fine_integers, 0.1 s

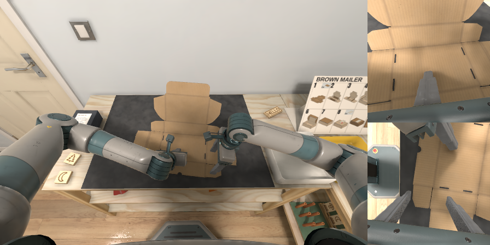R 424 -137 70, 3 17 -99, 99 -13 1, 92. L 495 17 29, 61 -21 -77, -17 -98 13, 0. Base. Head -1 52. Camera 130 -3 715, 62 -1 -79, -2 -100 0
42443,-13718,7023,-22828,-19956,-2052,9199,49508,1651,2877,27903,-1753,9845,0,0,0,0,-199,9016

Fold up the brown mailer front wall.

42243,-8401,5149,-23599,-20314,-1197,9199,51214,1616,2798,27209,-1619,5512,0,-15,4,-3,-202,9014
